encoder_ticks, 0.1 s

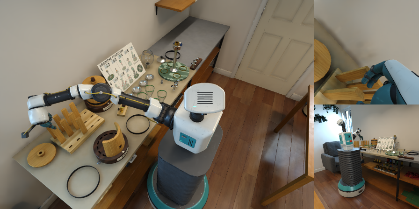R joints -30 123 41 -78 77 -130, 392 -724 997, -30 7 -95, -1 -100 -7, 34, tips 15 22 124, 24 72 125, 7 71 125, -10 40 66, -22 39 60. Torso joints 229. Base. Camera 608 90 1857, -59 -33 -74, -51 86 3
1706,3449,2510,1165,2920,572,34,15,22,124,24,72,125,7,71,125,-10,40,66,-22,39,60,229,0,0,2048

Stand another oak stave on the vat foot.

1707,3448,2514,1163,2920,575,34,15,22,124,23,72,125,6,71,125,-10,40,66,-22,39,59,229,0,0,2048
